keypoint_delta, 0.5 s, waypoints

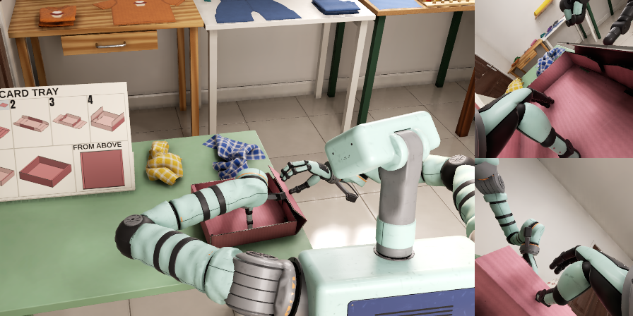R 160 880 1152, -85 46 -25, -45 -89 -13, 42, tips 13 11 105, 18 66 106, 3 66 105. L 43 958 1114, 6 100 5, 34 2 -94, 81, tips 13 11 103, 18 -88 105, 3 -90 105. Base. Camera 972, 2 57 82, 100 -3 0

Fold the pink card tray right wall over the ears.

R495518499488486497494473499t500498499i500500500m500500500 L498511504502495498507504481t500500500i500499499m499511503 B500500500
